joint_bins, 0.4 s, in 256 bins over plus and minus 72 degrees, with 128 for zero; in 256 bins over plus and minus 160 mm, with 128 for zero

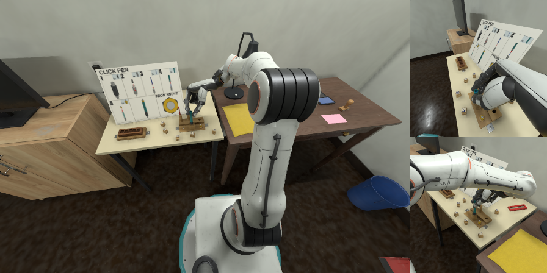R joints 2 22 91 23 94 -88, 564 184 124, -47 34 -81, 58 81 0, 7, tips 21 49 177, 34 77 179, 9 79 179, -14 57 94, -30 55 84. Torso joints 305. Base. Camera 17 151 605, 62 -4 -78, -7 -100 0

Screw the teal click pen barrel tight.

128 127 129 129 127 129 0 130 147 121 126 121 124 127 121 124 128 128 124 128 129 124 128 128 128 128
